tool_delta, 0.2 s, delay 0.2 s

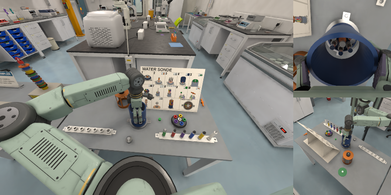R -54 481 353, -1 100 0, 9 0 -100, 99. Base. Camera 581, 0 71 71, 100 0 0

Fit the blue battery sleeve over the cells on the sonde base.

R502500528500501499491 B500500500
